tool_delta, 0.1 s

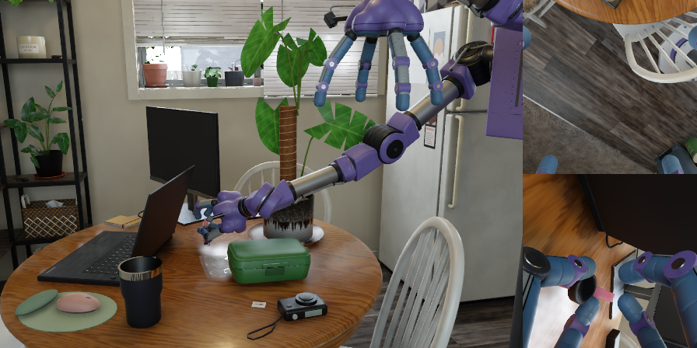R -181 453 1356, -72 40 57, 24 -63 74, 39, tips 0 -33 178, 26 0 175, 0 26 175, -32 3 178. L 216 47 842, -1 100 0, -9 0 100, 195, tips 0 110 179, 110 0 179, 0 -110 179, -110 0 179. Camera 1299, 0 22 98, 100 1 0

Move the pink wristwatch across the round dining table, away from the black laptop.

R523485468506505495485t500505498i499500500m500501500r508493497 L500500500
